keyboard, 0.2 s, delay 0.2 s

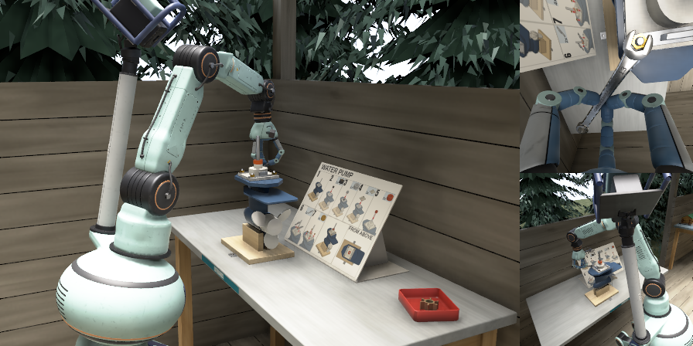R 18 331 1796, 6 100 -3, -98 6 20, 7, tips 0 -19 133, 7 5 132, -6 5 133. Base. Camera 1313, 0 20 98, 100 0 0

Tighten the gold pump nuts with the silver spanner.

> d12 r1 s4 i1 e9 j2 x7
